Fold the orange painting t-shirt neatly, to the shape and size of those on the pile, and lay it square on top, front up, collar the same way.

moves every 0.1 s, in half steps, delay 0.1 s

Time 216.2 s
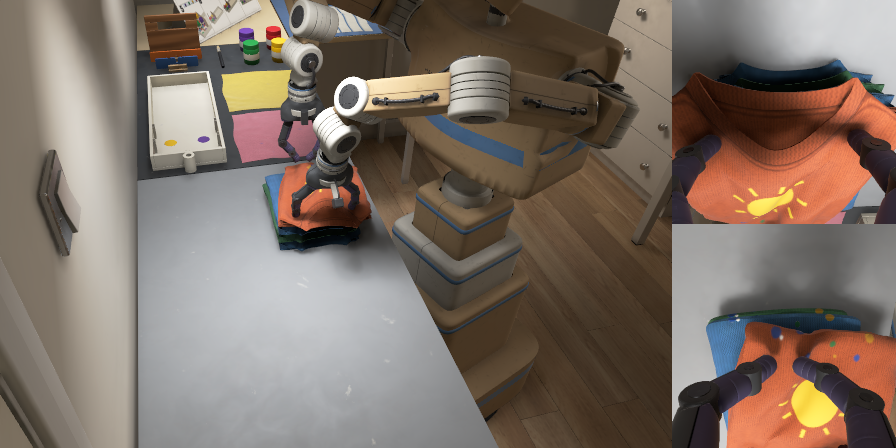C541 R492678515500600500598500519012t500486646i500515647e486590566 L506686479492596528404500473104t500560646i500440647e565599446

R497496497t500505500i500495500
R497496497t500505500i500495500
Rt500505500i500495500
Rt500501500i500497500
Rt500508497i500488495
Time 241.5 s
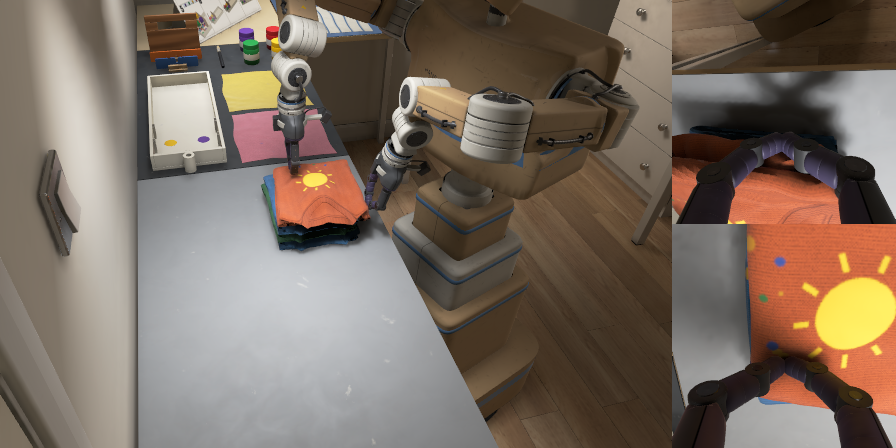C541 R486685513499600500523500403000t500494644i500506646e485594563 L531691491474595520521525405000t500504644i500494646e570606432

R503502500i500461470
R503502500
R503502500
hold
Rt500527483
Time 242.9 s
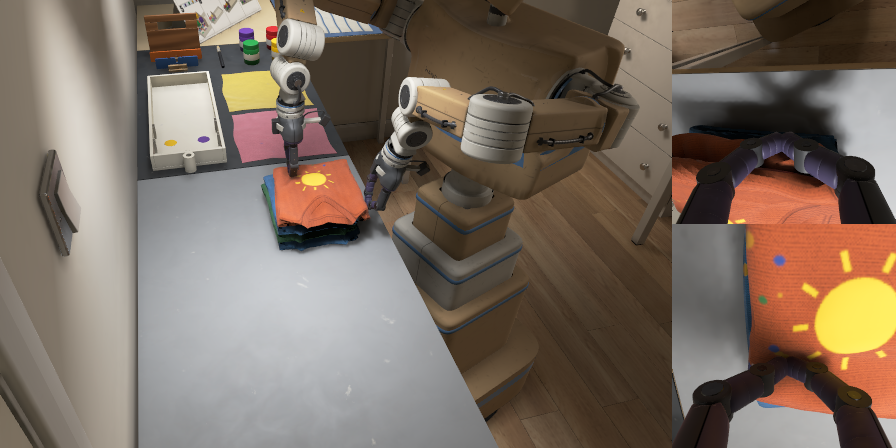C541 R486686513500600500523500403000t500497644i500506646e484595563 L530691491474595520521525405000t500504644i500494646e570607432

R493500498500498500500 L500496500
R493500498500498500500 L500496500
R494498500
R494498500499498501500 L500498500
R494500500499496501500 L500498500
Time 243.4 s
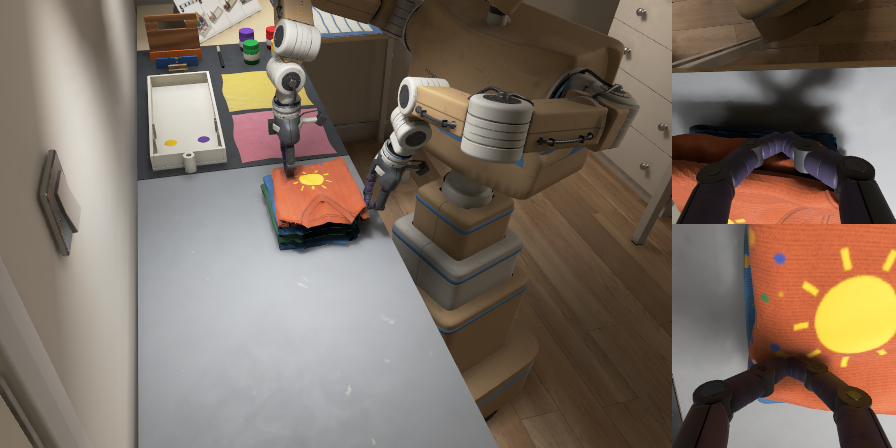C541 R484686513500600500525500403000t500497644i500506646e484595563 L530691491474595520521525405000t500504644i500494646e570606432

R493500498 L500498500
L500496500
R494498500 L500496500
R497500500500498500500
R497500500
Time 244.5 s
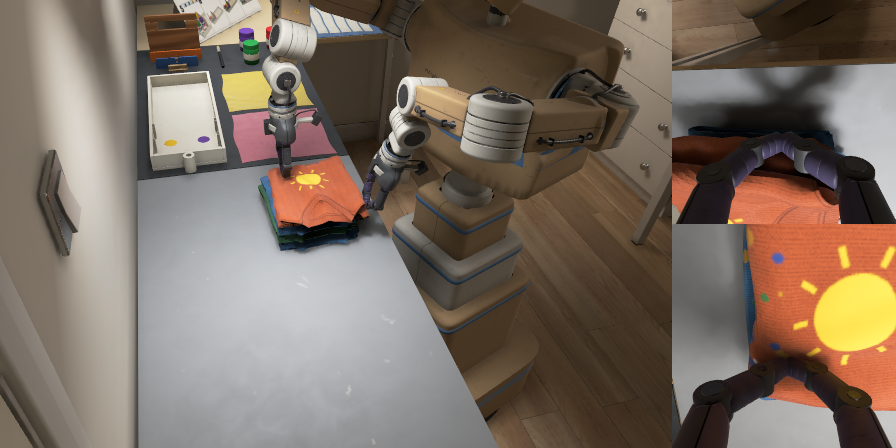C541 R482686512500600500528500404000t500497644i500506646e484596563 L529691491474595520521525405000t500504644i500494646e570606432

R504484502 L503498500
R504484502
R504486502t500526483i500460470
R504486502t500514491i500473482
R504488502t500491500i500501497
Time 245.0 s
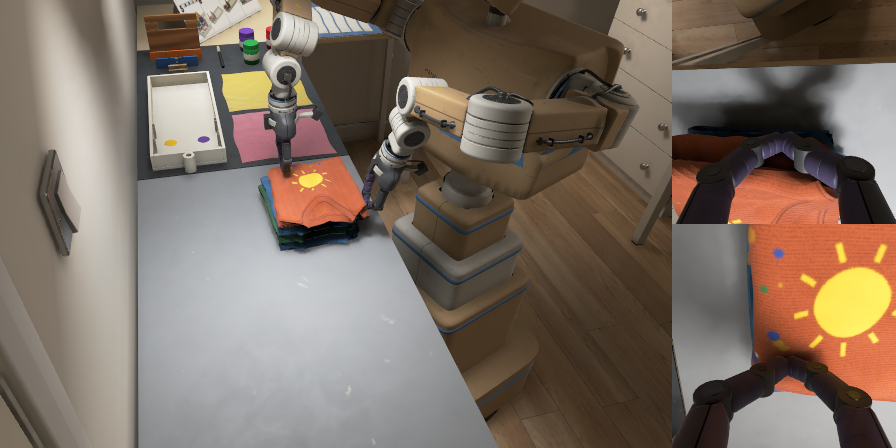C541 R482683512500600500528500404000t500497644i500506646e485594563 L529691491474595520521525405000t500504644i500494646e570606432

R506488500t500475502i500522501
R506488500t500477502i500525501
R506488500t500481501
R506488503500498500500t500492500
R507490504i500504500
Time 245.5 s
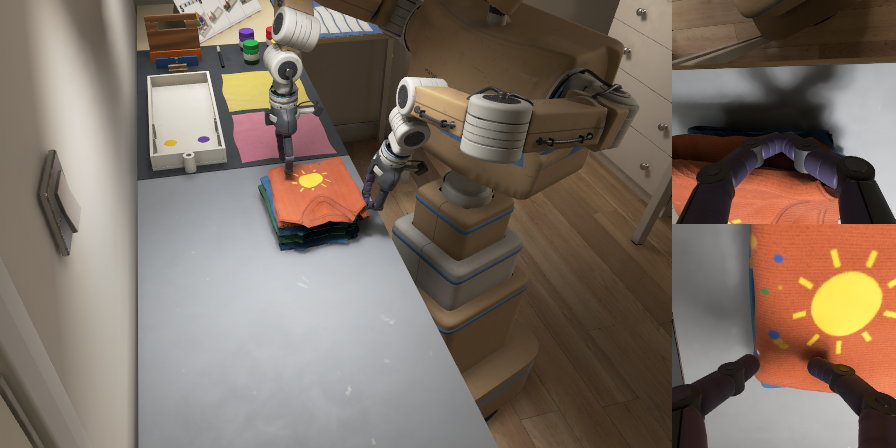C541 R482680512499600500528500404042t500470646i500529646e485592564 L529691491474595520521525405000t500504644i500494646e570606432

R510490505
R510490505500498500500
R510490505
R511490506501498501500
R511490506501498501500e504492499
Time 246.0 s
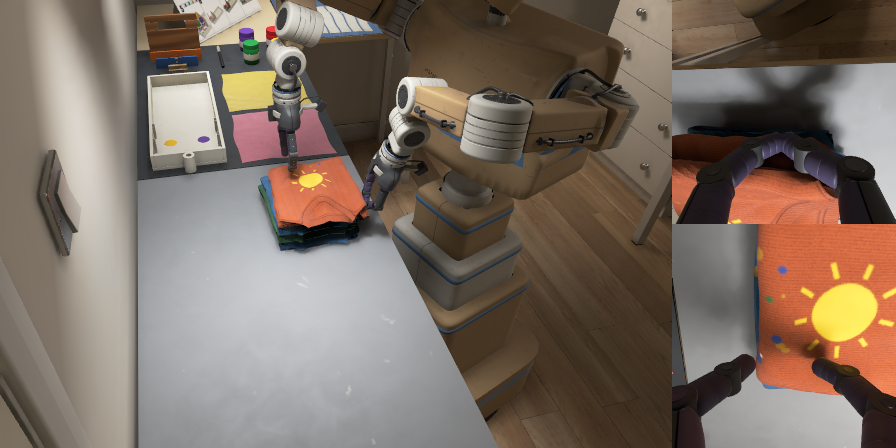C541 R484678513500600500530500405046t500469646i500531646e486591565 L529691491474595520521525405000t500504644i500494646e570606432

R511492506500498500500e504490502
R511494506500498500500
R507494504500498500500
hold
hold
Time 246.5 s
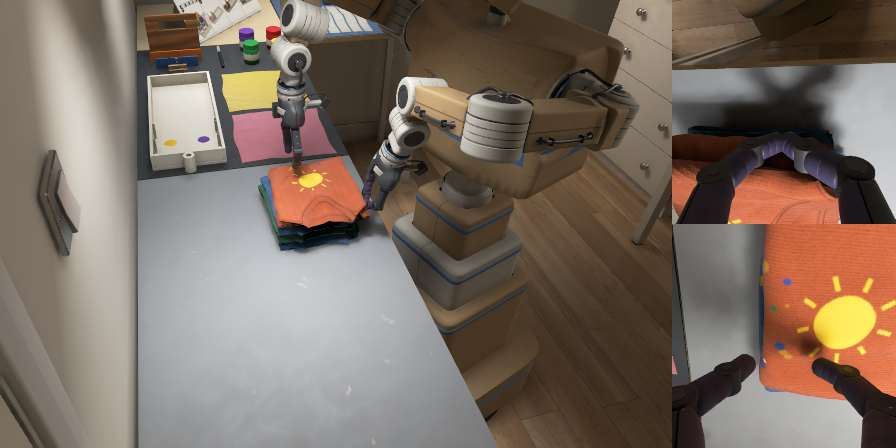C541 R486677515499600500531501405046t500469646i500531646e486589566 L529691491474595520521525405000t500504644i500494646e570606432

R503498500
Rt500505500i500496500
R498502507496500498500
R495506513493502498500t500501500i500499500
R492508515492502497500t500507498i500489497
R495508513492502497500t500501500i500499500
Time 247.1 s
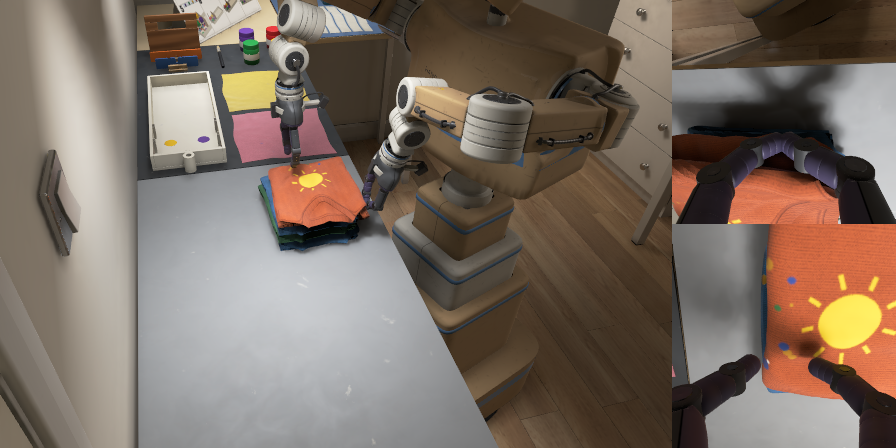C541 R485678516500600497531497405039t500472646i500528646e485590569 L529691491474595520521525405000t500504644i500494646e570606432

R497508511t500508499i500489498
R498510510496502498500t500498501i500503502
R498510507t500497501
R500510506497500500500
R503512503
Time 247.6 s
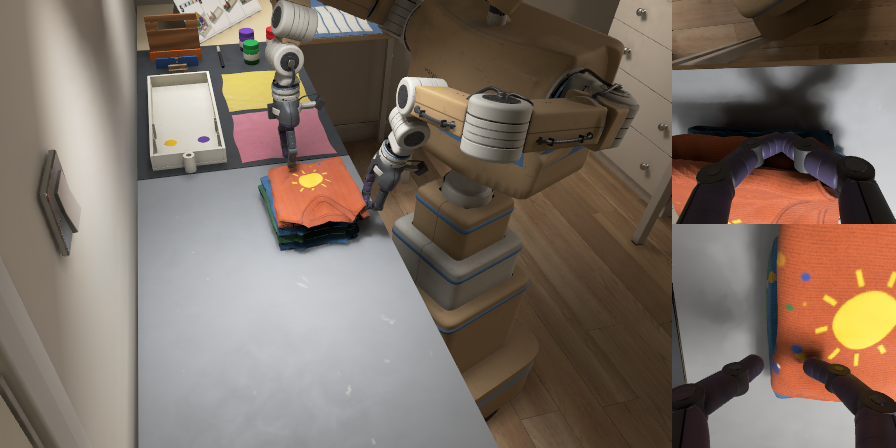C541 R484681519502600493530493405033t500474646i500524647e482593575 L529691491474595520521525405000t500504644i500494646e570606432

R501514501
R503514500
R503512500
R503510500
R503506500
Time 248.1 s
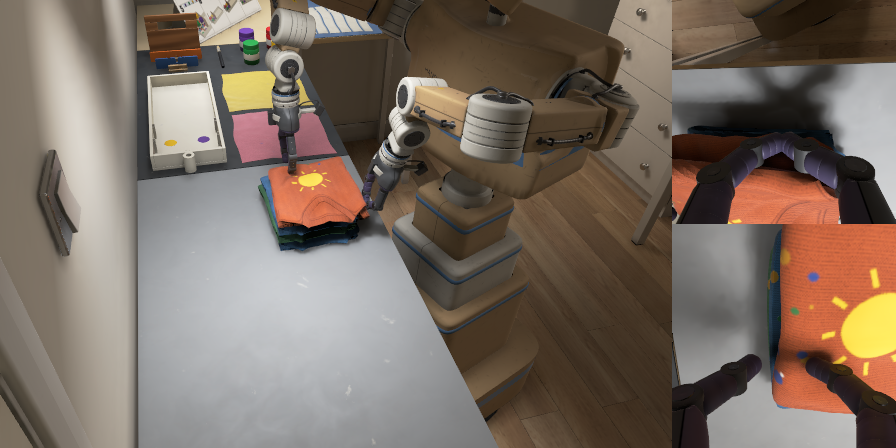C541 R484685519502600492530492405036t500474646i500526647e481595575 L529691491474595520521525405000t500504644i500494646e570606432

R503504500
R504502502
R503502500i500501500
hold
Ri500501500
hold
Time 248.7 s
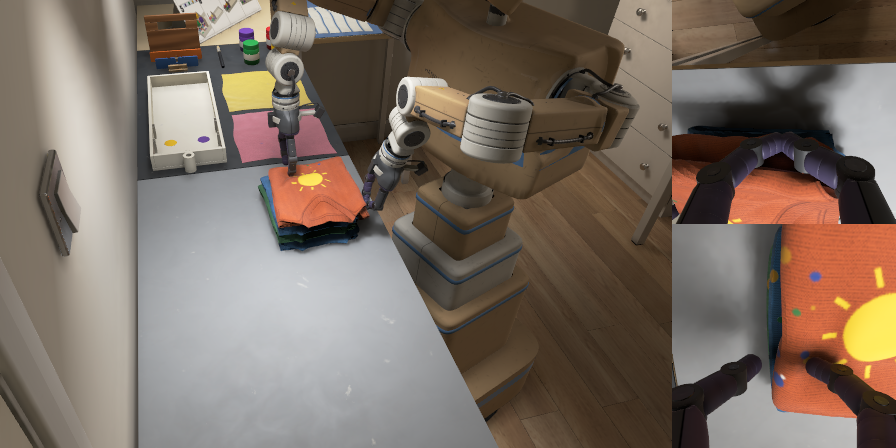C541 R484687519502600492530492405036t500474646i500526646e481596575 L529691491474595520521525405000t500504644i500494646e570606432

hold
R503500500t500503499i500497499
R504500499t500511497i500486496
R504500496t500504500i500496501
R504500496t500501501
R504498496t500505499i500493499
R504498493t500502500i500499501
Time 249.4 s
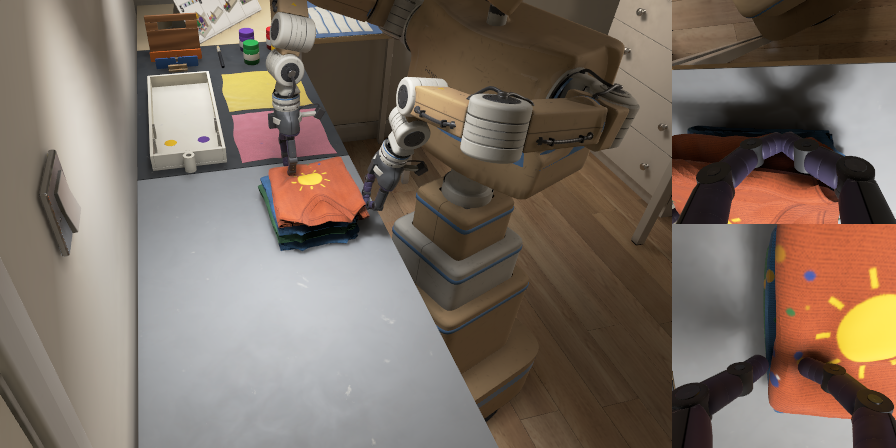C541 R484687518502600492530492405023t500479646i500519645e481596574 L529691491474595520521525405000t500504644i500494646e570606432

R504500493t500507498i500491498
R503500494t500501502i500500502
R504498496t500502501i500499502
R504498496t500501500i500499500
R504500493t500515494i500481492
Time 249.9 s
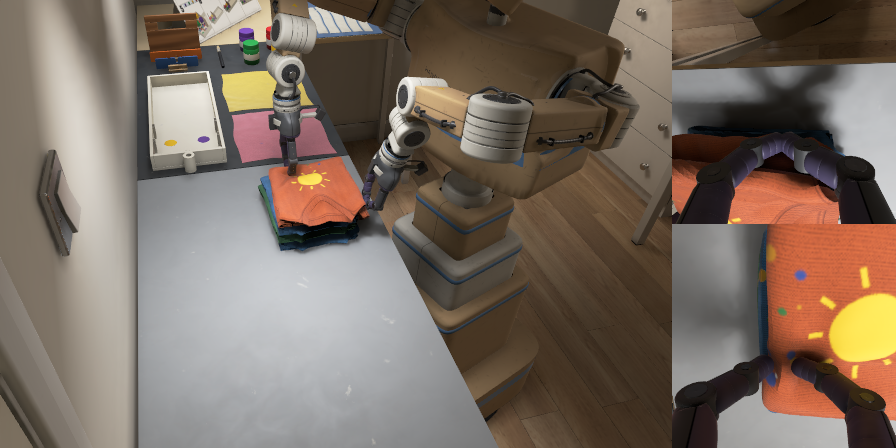C541 R484687517502600492530492405013t500484646i500513645e481596572 L529691491474595520521525405000t500504644i500494646e570606432

R504500493t500525487i500467481
Rt500526485i500465477
R504498499t500525485i500467478
hold
R504500499
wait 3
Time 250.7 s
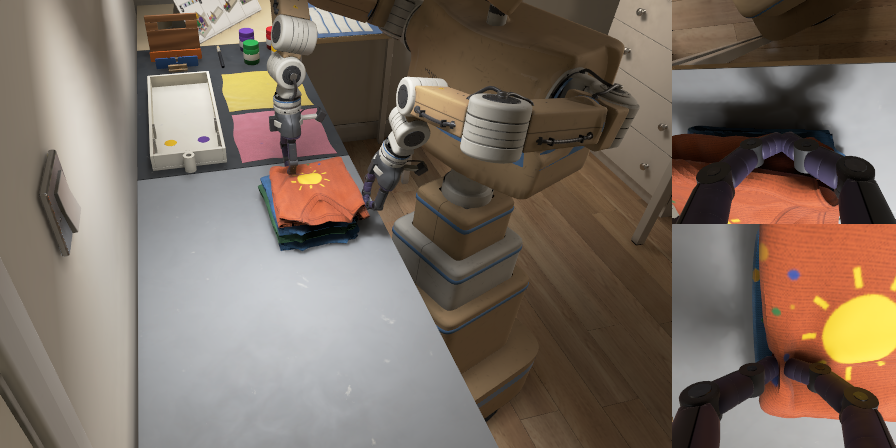C541 R485687515502600492530492405001t500489644i500507643e481597571 L529691491474595520521525405000t500504644i500494646e570606432

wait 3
R503492497499500499500
R503484497
R502480496
R500480497
R500482497
R501484499
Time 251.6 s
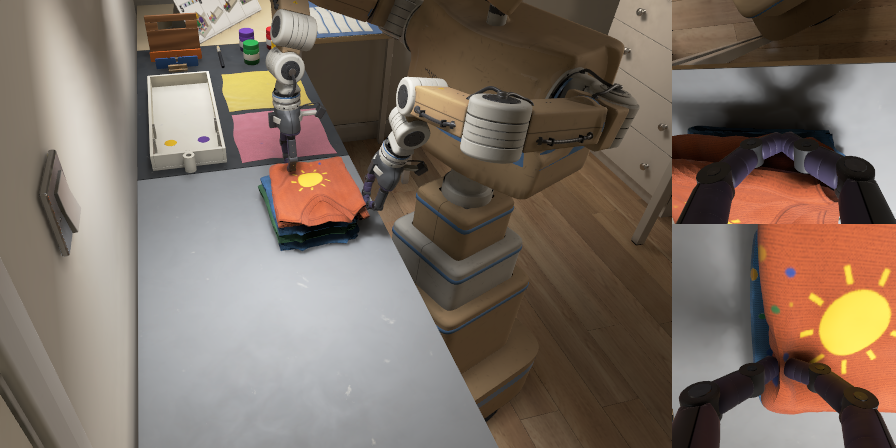C541 R485684515503600491530491405001t500489644i500507643e482595572 L529691491474595520521525405000t500504644i500494646e570606432

R501486499
R500488497
R500490497
R500492497
R499492499
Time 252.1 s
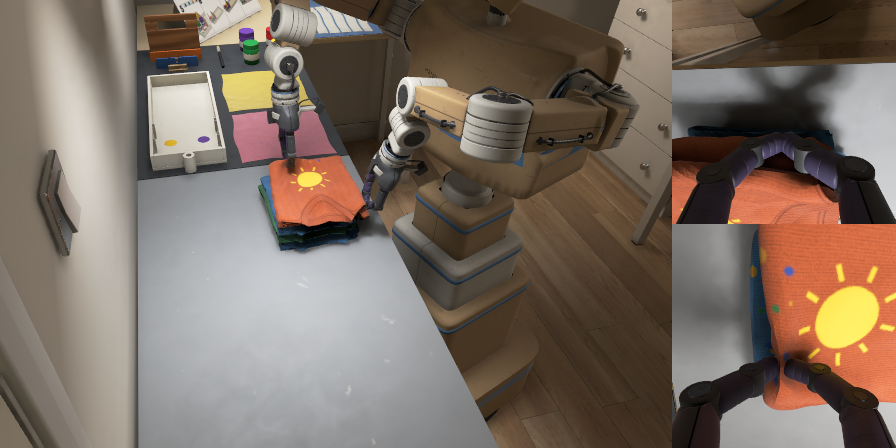C541 R484681514502600492530491405001t500489644i500507643e482594572 L529691491474595520521525405000t500504644i500494646e570606432

R499492499
R497492497
R497494497
R496494498500498500500
R496494498
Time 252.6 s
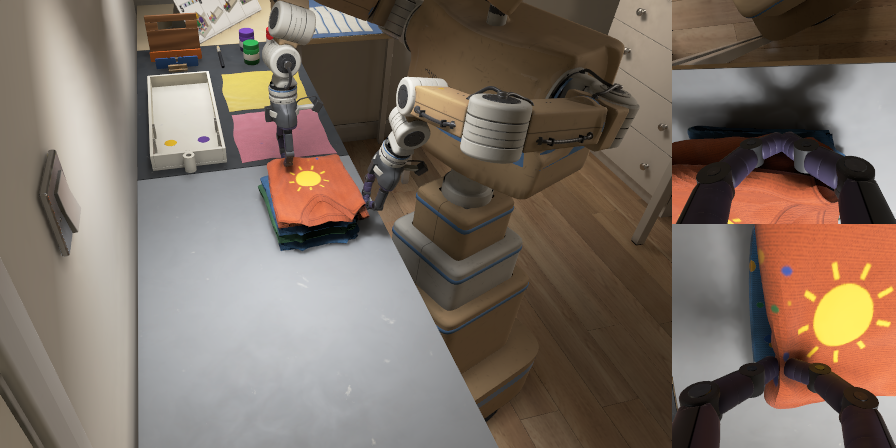C541 R483680513503600492530491405001t500489644i500507643e483593571 L529691491474595520521525405000t500504644i500494646e570606432

R494494497
R494494497500498500500
R496496498
R493496498
R493496498500498500500
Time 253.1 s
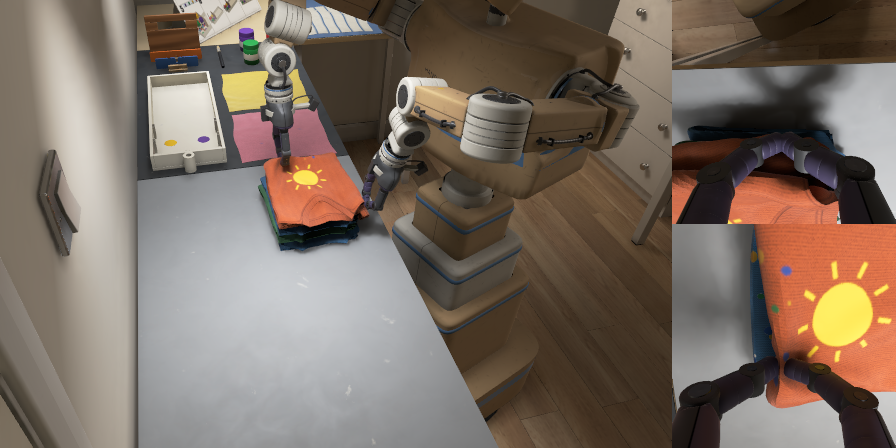C541 R481679513503600492532491406001t500489644i500507643e483593571 L529691491474595520521525405000t500504644i500494646e570606432

R494496497
hold
hold
hold
L500496500
L499496499499498501500
